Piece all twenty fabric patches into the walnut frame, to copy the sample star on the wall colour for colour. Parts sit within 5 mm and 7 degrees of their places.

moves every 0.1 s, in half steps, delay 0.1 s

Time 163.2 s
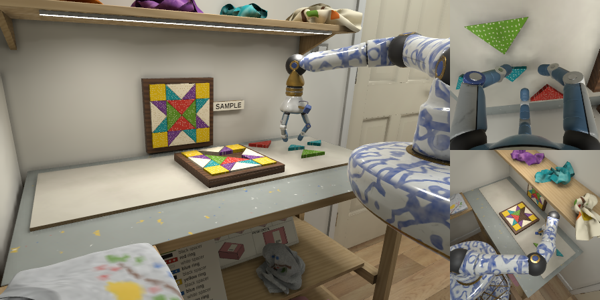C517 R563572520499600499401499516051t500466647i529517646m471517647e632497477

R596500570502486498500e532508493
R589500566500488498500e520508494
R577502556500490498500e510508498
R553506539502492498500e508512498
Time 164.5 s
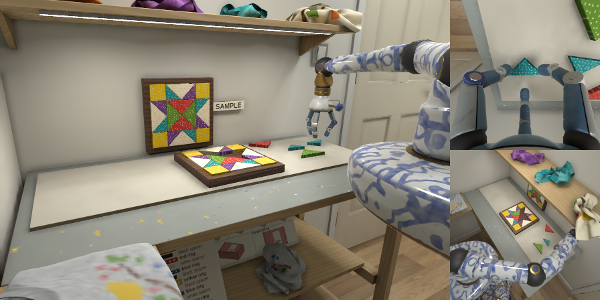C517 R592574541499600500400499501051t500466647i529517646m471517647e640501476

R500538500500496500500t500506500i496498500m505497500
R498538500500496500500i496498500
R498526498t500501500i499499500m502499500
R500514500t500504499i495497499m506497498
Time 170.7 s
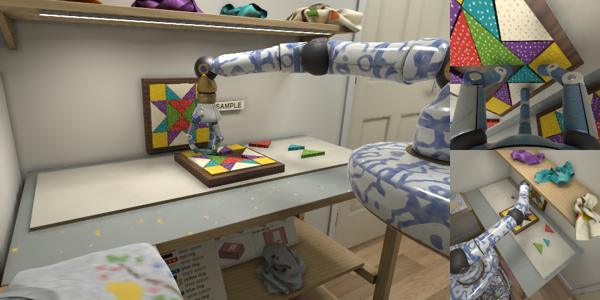C517 R486575483500600499429500571051t500467646i529517647m471517647e564502461

hold
R508494506500498500500
R520484518500492500500e522496514
R535482535500484500500e534494523
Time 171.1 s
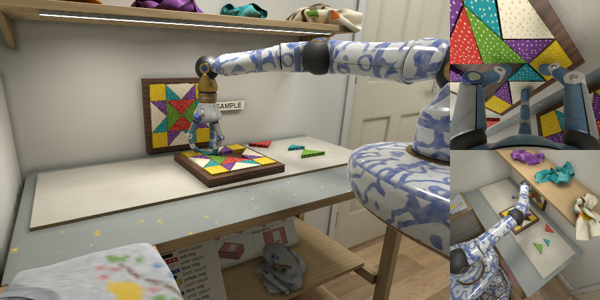C517 R487574484500600499428500569053t500466646i530517647m470518647e565502462

R553492551500478500500e545494531
R565498561500474500500e553498535
R573500568500470500500e559496533
R576500572500468500500e561496529
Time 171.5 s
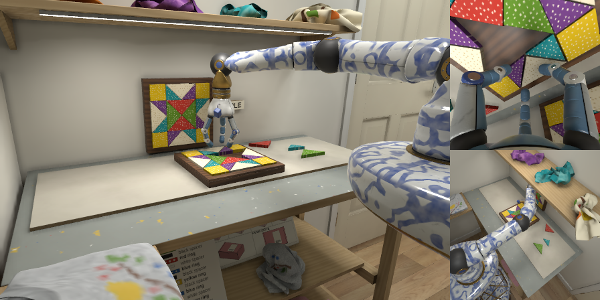C517 R499572496499600500417500556053t500466646i530517647m470518647e574501468

R578498574500468498500e553504525
R578498574500468498500
R578500576500468498500
R578500574500468500500
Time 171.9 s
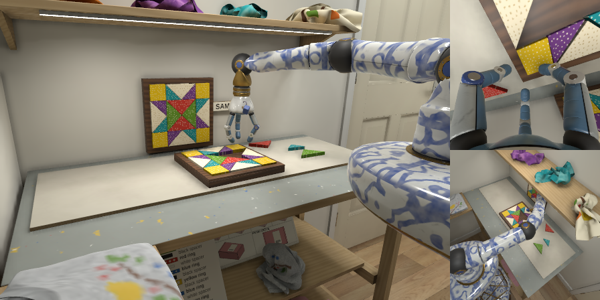C517 R516572512499600499406500534053t500466646i530517647m470518647e587501474

R578500574500468500500e540508513
R573500568500470498500e530512507
R561502557502474498500
R543506541502482500500
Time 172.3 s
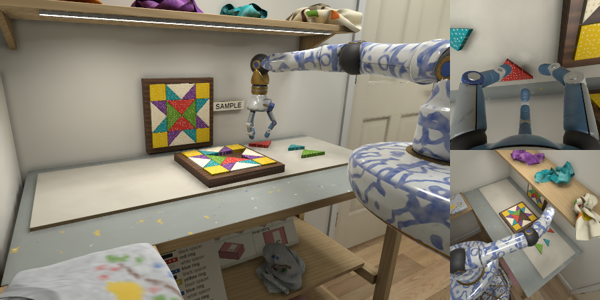C517 R532572528499600499401500511053t500465646i530517647m470518647e595503477

R525508525500490500500
R512506512
R504504504502498498500
hold
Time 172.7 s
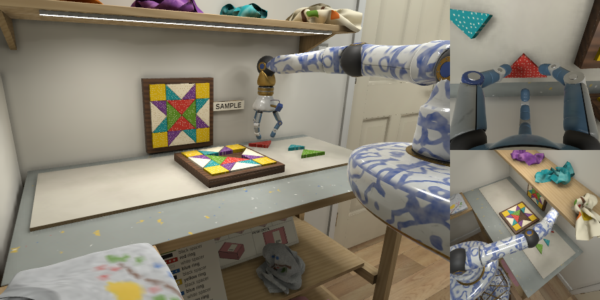C517 R537574532499600499400499504053t500465646i530517647m470518647e596504477

hold
hold
R502520502500498500500
R504538502
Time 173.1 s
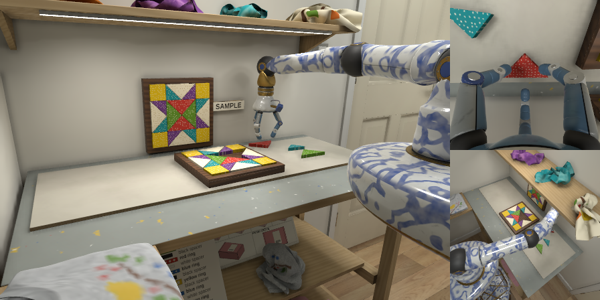C517 R537575533500600500400500503053t500465646i530517647m470518647e597504477

R502538500500498500500
R500526500
R500514500
hold
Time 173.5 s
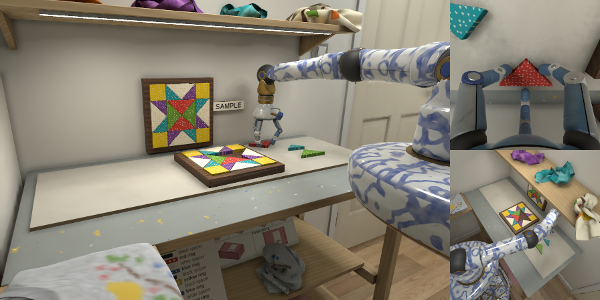C517 R538582533500600500400500502053t500465646i530517647m470518647e596507477

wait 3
Rt500502500i498499500m502498500
Rt500508500i493496500m507495500
Rt500509500i492496500
Rt500503499i495497498m505497498
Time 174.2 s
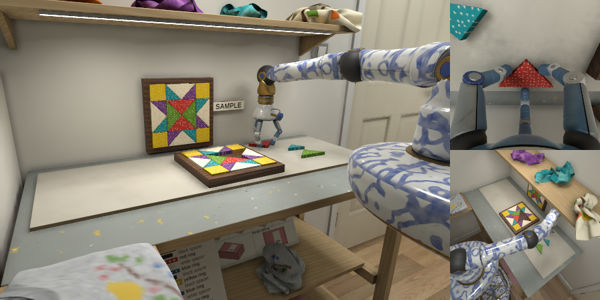C517 R538582533500600500400500502049t500468646i528516647m472516647e596508477

R500496500t500502499i495497498m505498498
R500482500
R498466498i496498499m504498499
R490456484e510482502
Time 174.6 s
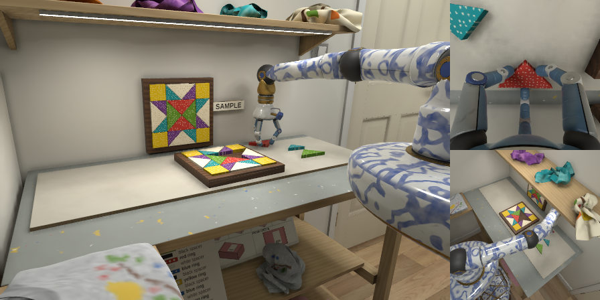C517 R538581533500600500400500502043t500471646i526514646m475514646e596507477

R477454467e512478500
R463466447
R450480431498498500500
R442492419
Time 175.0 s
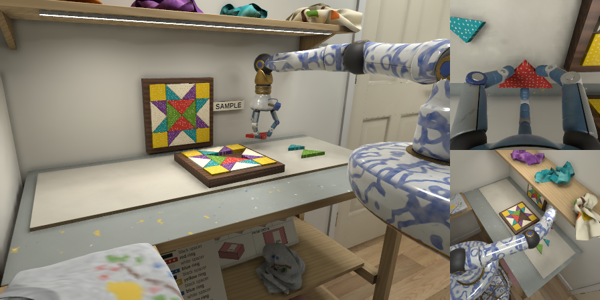C517 R533572526500600500400500502043t500471646i526514646m475514646e598502477

R436498409498498500500e486492494
R434500405500496500500e478498494
R434500407
R434500407498498502500
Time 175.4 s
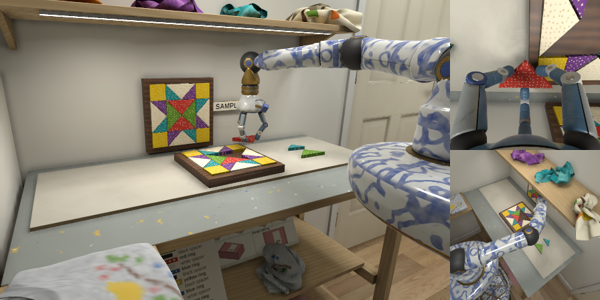C517 R520571507500600500400500500043t500471646i526514646m475514646e595499476

R436500409498498502500
R444500419e462498485
R455502435e466504487
R471504459498498500500e476510491
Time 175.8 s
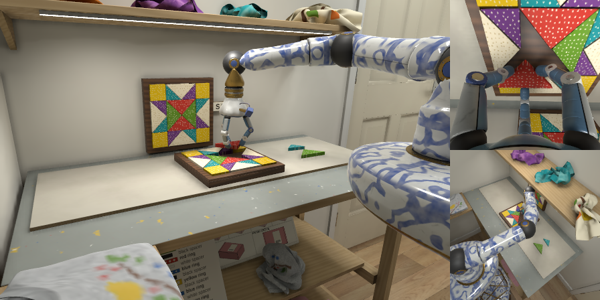C517 R506571487500600500400500499043t500471646i526514646m475514646e586497473

R484506478e486508496
R494506492
R498504498
hold
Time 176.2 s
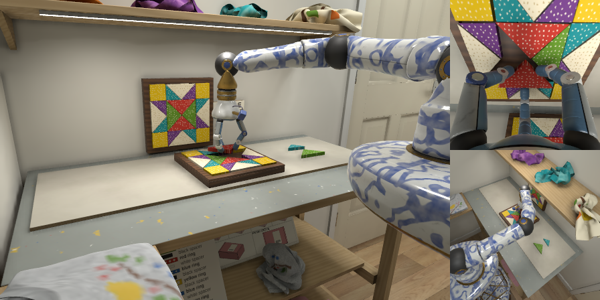C517 R502572481500600499400500498043t500471646i526514646m475514646e582499472

hold
hold
R502504498
R502510498
R502512500
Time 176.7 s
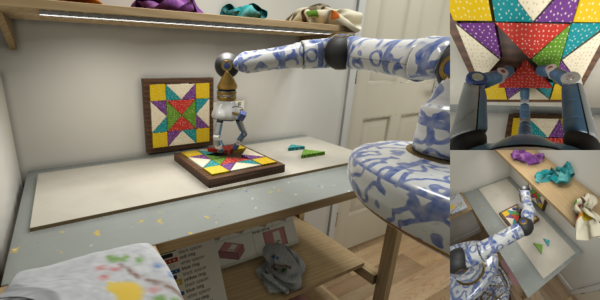C517 R502573481500600499400500498043t500471646i526514646m475514646e582499472

R500510500
R496506504
R492502508
R486500502
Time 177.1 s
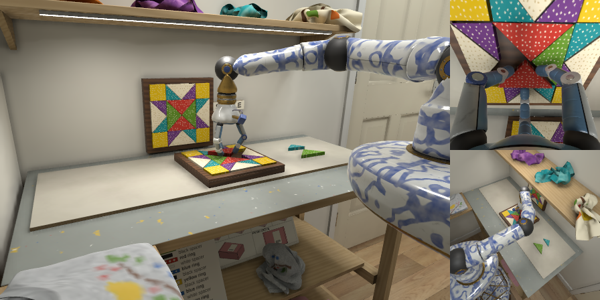C517 R502575481500600499400500498043t500471646i526514646m475514646e582500472

R484498496
R486498494
R492500498
hold
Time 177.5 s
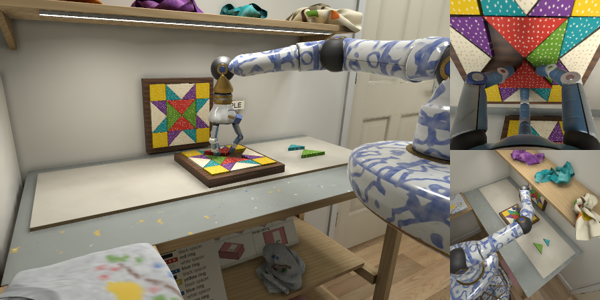C517 R499575481500600499400500498043t500471646i526514646m475514646e579500470

hold
hold
Rt500501500i498499500m502499500
Rt500499500i499500500m501500500
Ri501500500m499501500
